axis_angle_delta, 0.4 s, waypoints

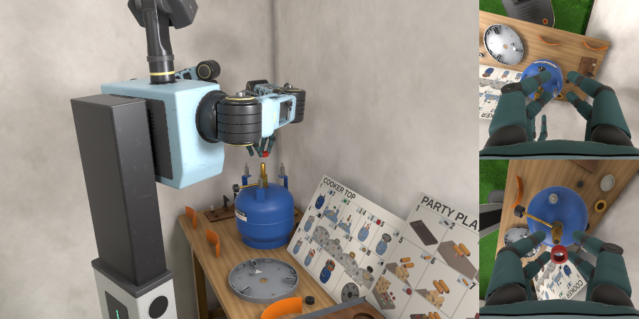R 506 91 1040, 0 -1 -100, 100 0 0, 38, tips 19 -27 131, 19 27 131, -19 20 130, -19 -20 130. L 382 203 1115, -1 0 -100, 26 96 0, 23, tips 19 19 131, 19 -19 131, -19 -19 131, -19 19 131. Base. Camera -542 -834 1466, 68 67 -31, 69 -72 -5

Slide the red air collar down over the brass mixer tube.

right position: -0.5 0.7 0.0; thumb: 0.0 0.0 0.0; index: 0.0 0.0 0.0; middle: 0.0 -0.8 -0.3; ring: 0.0 0.8 -0.2
left position: 0.0 0.0 0.0; gripper: 2.3; thumb: 0.0 0.0 0.0; index: 0.0 0.0 0.0; middle: 0.0 0.0 0.0; ring: 0.0 0.0 0.0
base: 0.0 0.0 0.0
